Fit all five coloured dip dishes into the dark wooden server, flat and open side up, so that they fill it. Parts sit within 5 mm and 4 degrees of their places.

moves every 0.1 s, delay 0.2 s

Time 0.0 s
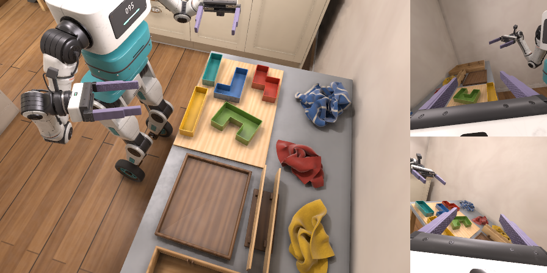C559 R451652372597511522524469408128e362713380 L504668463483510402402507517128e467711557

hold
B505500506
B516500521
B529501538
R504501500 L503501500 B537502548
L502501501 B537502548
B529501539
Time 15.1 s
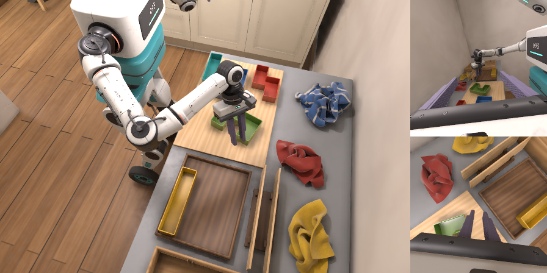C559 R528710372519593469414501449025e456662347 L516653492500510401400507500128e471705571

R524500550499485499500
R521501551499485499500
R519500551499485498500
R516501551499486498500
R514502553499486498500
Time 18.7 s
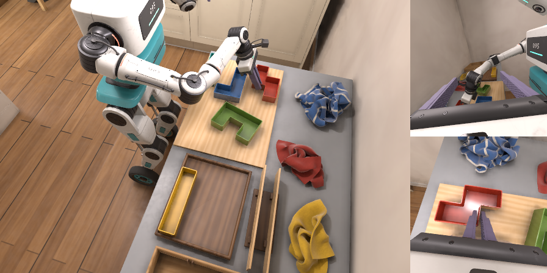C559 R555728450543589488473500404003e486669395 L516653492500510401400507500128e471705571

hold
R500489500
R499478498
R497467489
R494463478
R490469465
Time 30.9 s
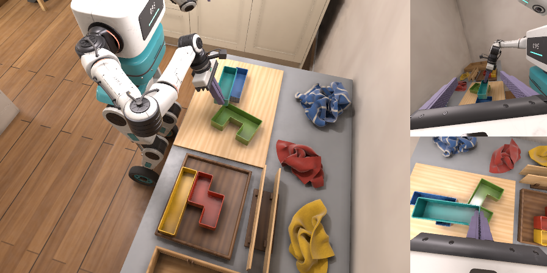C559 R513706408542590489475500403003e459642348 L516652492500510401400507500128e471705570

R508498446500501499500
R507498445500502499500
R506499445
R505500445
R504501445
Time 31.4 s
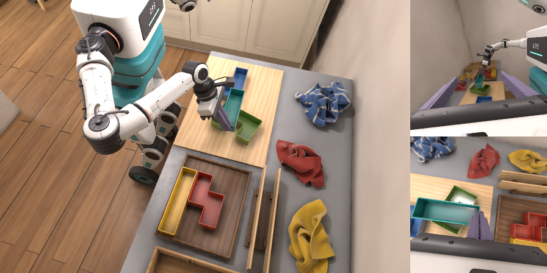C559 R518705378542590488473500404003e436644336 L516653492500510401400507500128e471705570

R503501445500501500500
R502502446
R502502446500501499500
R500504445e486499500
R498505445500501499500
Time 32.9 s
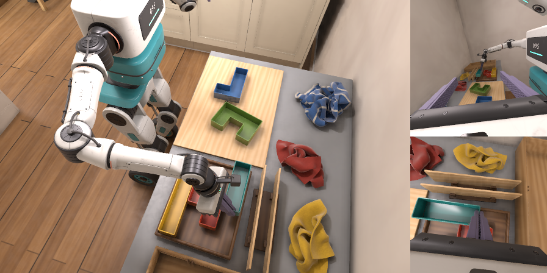C559 R519716309541590487471500404003e418648332 L516653492500510401400507500128e471705570

hold
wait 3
R499499500
hold
hold
hold
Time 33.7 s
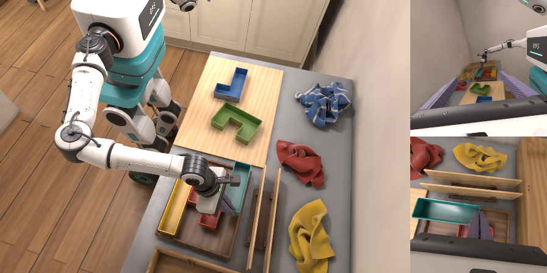C559 R519717309541590487471500404003e418649332 L516653492500510401400507500128e471705570

R500506500501501499500
R500513500
R499517500
R499516501
R499515501
R500514501
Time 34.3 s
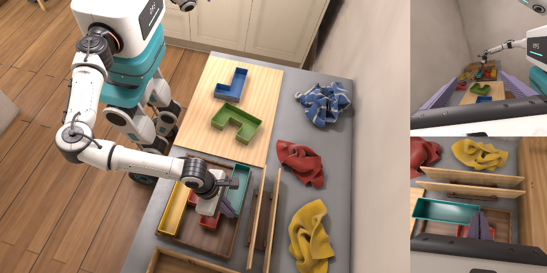C559 R519722309542590487470500404003e418650332 L516653492500510401400507500128e471705570

R501510502
R501506502
R501503502
R500502501
R500501500
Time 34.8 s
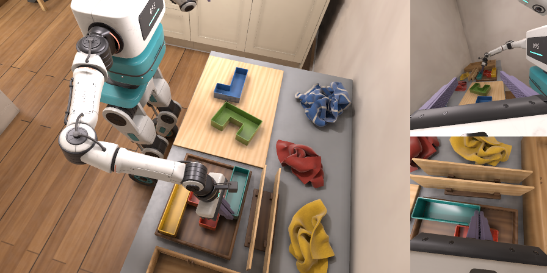C559 R519728309542590487471500404003e419651332 L516653492500510401400507500128e471705570

hold
hold
R500500500500500500522
hold
hold
hold
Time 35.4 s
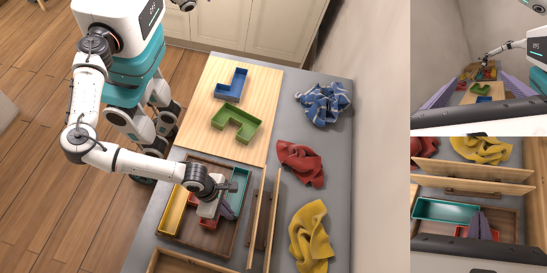C559 R519729309542590487471500404003e419651332 L516653492500510401400507500128e471705570

R499498500
R498491501
R496481503
R495473512500496500500
R496469524500492500500
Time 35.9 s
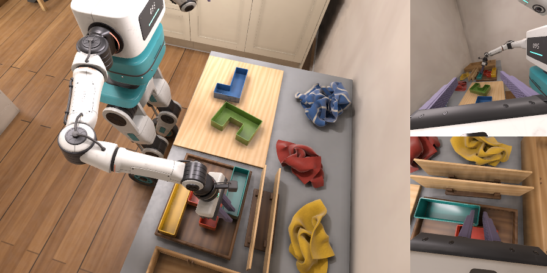C559 R518726310542590487471500404025e418651332 L516653492500510401400507500128e471705570

R498473537500488501500
R500481546500484501500
R501487550501482501500
R500490551501481501500e500495500 Le500500500
R500492551501481501500
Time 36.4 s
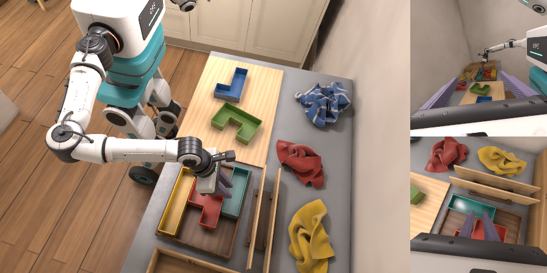C559 R517713327543590496491500400025e413649332 L516653492500510401400507500128e471705570

R499494551500482500500
R498496551500482500500
R497496550501482500500
R496497549501482500500
R495498549501481501500
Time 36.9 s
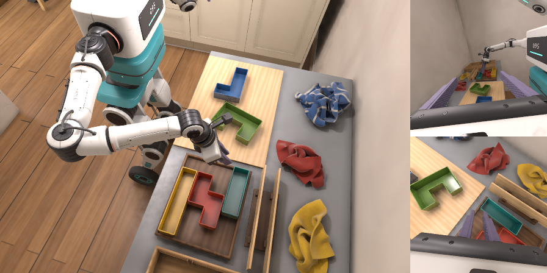C559 R516709355541590510526499403025e414647332 L516653492500510401400507500128e471705570

R494499549501481501500
R494500548501482500500e513497502
R493501548501482499500e514496502
R492502548500482499500
R492504547501482500500
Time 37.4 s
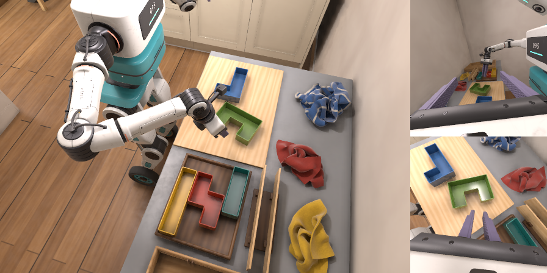C559 R513708382535590525557500418025e420647332 L516652492500510401400507500128e471705570

R492505545501483500500
R494508540501485499500
R495510533501488499500
R498510522501492500500
R500509513500496500500
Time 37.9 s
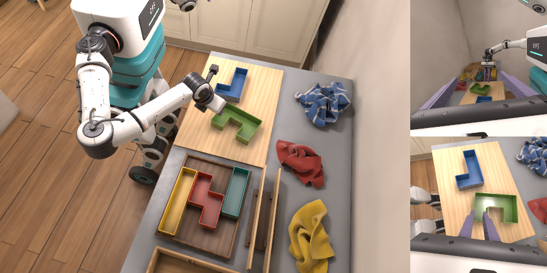C559 R508712406527590535580500439025e431647334 L516653492500510401400507500128e471705570

R501506506
hold
hold
hold
hold
hold
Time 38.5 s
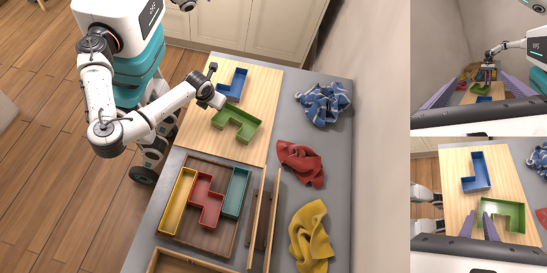C559 R508715411525590536583500444025e436649336 L516653492500510401400507500128e471705570

R500500499
hold
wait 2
R502507502
R504513505
R506518508
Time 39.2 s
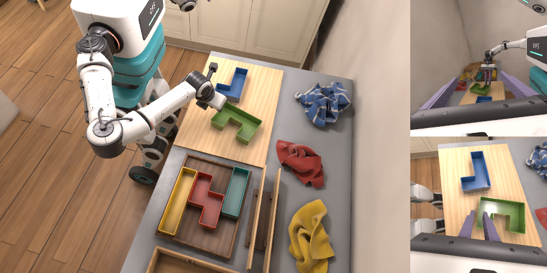C559 R508715411525590536583500444025e436649336 L516653492500510401400507500128e471705570

R506520508
R505518507e510505504
R504514505e509502504
R503508504
R501505502
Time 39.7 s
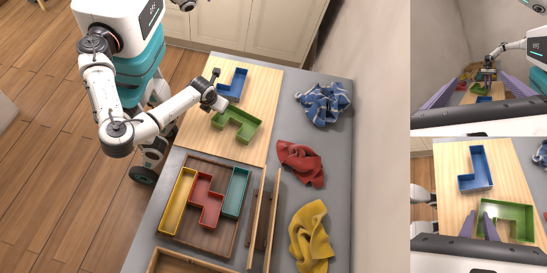C559 R511725414525590536583500444025e441652338 L516653492500510401400507500128e471705570

hold
hold
R500500500500500500476
hold
hold
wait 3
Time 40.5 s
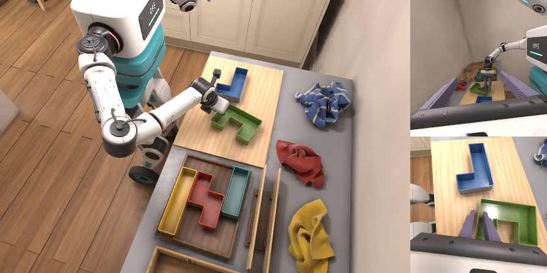C559 R511726415525590536583500444025e443653338 L516653492500510401400507500128e471705570

hold
hold
R500489500
R500477499
R503468493500505499500
R504466487500511499500
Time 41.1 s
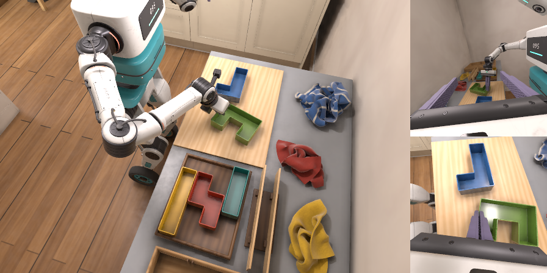C559 R511725415524590537583501444003e442652338 L516653492500510401400507500128e471705570

R506472481500515499500
R507482477500518499500
R507489476499519499500
R507490475499519499500
R506492474499519499500
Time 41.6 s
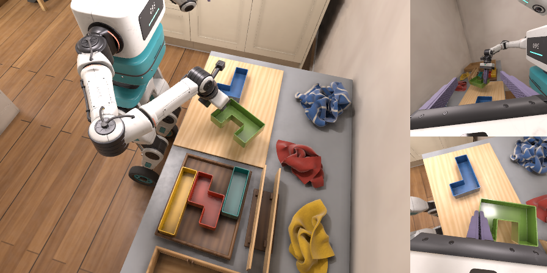C559 R514711407532590531568501427003e437647336 L516653492500510401400507500128e471705570

R506493474500519500500
R506494475500519500500e492494498
R505494474499519499500
R505495474499519499500
R504495473499519500500
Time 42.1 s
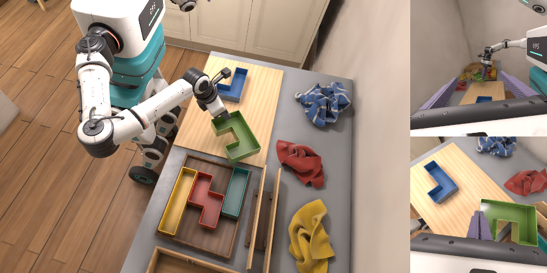C559 R517707394540590518537501407003e432645334 L516653492500510401400507500128e471705570

R504496472499519500500
R504496473499519499500
R504497473499519500500
R503497473499519500500
R503497473498518500500
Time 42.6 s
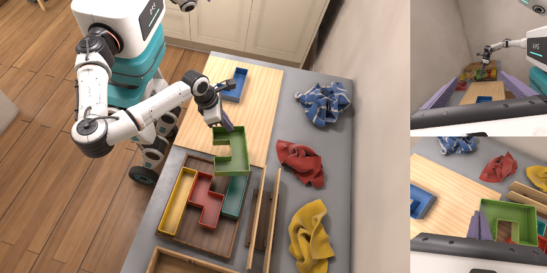C559 R520705379544590502501501400003e429645334 L516653492500510401400507500128e471705570

R502497472498519500500
R502498472499519500500
R502498472499519500500
R502498472499519500500e504495501
R501498472499519500500
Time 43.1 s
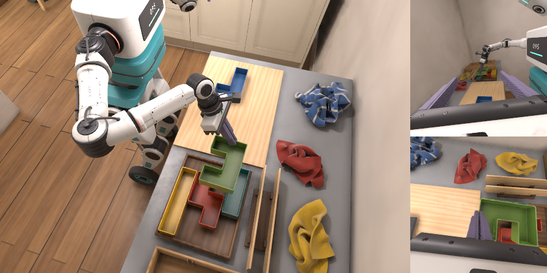C559 R521704364541590485465501406003e430645334 L516653492500510401400507500128e471705570

R500499472499519500500
R500500472499519500500
R500499471499519500500
R499499471499519501500
R499499471499519501500
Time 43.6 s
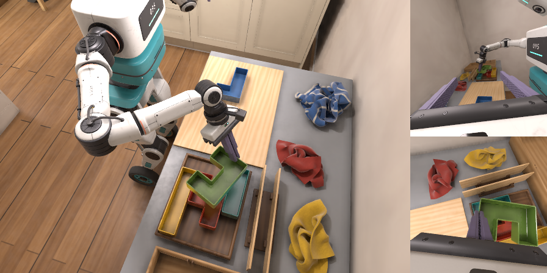C559 R522704348533590472434501425003e432644335 L516653492500510401400507500128e471705570

R499500472499519500500
R499500472499519500500
R498500471499519501500
R498500470499519501500
R498501470499519501500
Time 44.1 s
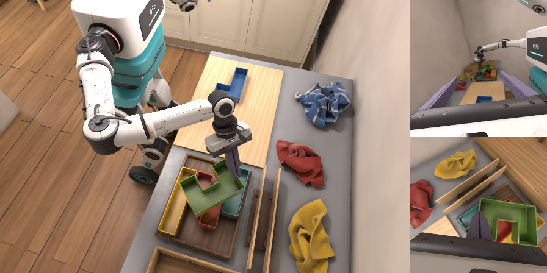C559 R522704332521590462411501454003e436644336 L516653492500510401400507500128e471705570

R497502470499519500500
R497502470499519500500
R497503469499519501500e516498507
R496503468499519501500
R496504467499519501500
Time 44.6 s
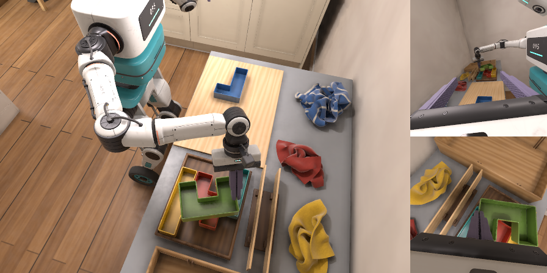C559 R521705316505590457401501489003e443645338 L516653492501510401400507500128e471705570

R496507466499518501500
R496509467499515500500
R496511470499511500500
R497512478499506501500
R499512488
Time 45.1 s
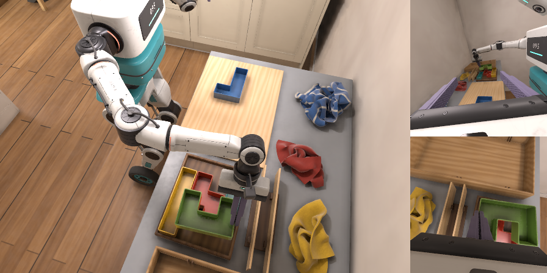C559 R519709297490590458403500524003e453646344 L516653492501510401400507500128e471705570

R500508496
R499504500
R499502501
R499501500
hold
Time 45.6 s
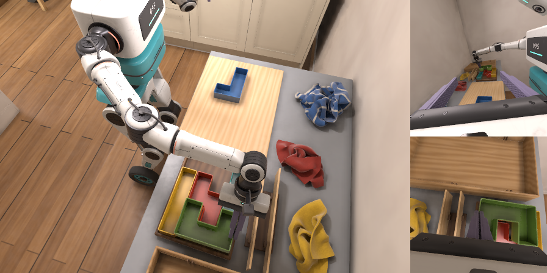C559 R519715291488590458404501529003e457649346 L516653492500510401400507500128e471705570

hold
hold
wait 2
R499498502
hold
hold
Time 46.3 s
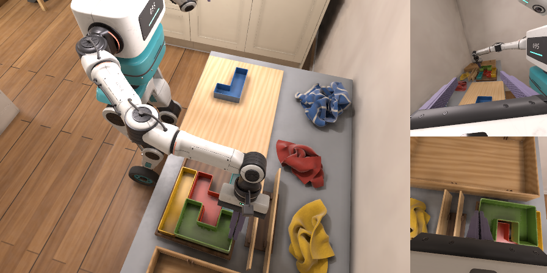C559 R519715291488590458404501529003e457649346 L516653492500510401400507500128e471705570

hold
R499500500501500502500
R499503500
R500505501501500502500
R499505501
R499504501
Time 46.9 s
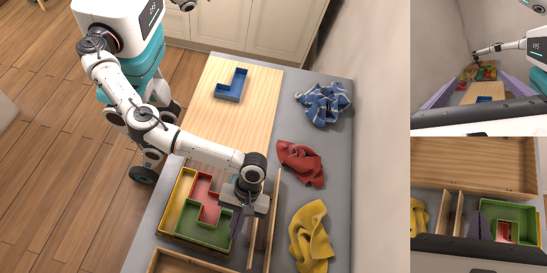C559 R519716291487590458404499529003e458649347 L516653492500510401400507500128e471705570

R499504500
R500505500
R500505501
R500504502
R499504501
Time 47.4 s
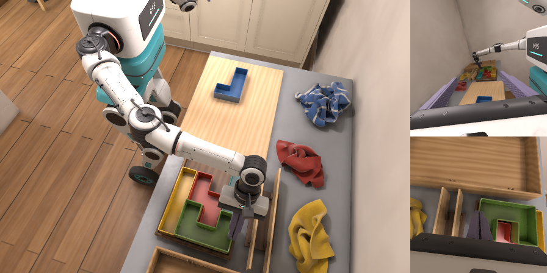C559 R519719291486590459404499529003e459651347 L516653492500510401400507500128e471705570

R499505501
R500505501
R500504501
R499504501
R499504501
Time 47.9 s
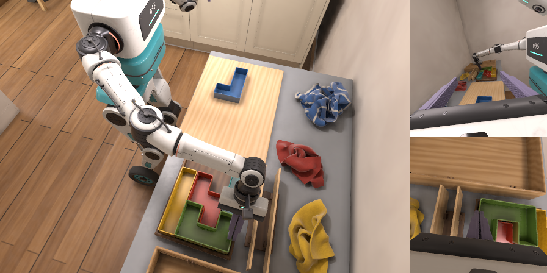C559 R519722291486590459404499529003e459652348 L516653492500510401400507500128e471705570

R499504501
R500505501
R500505500
R500504500
R500503501
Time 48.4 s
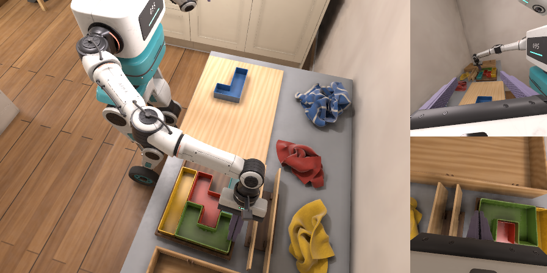C559 R519725291486590459404499529003e459654348 L516653492500510401400507500128e471705570

R500503501
hold
hold
R499500501500500500521
hold
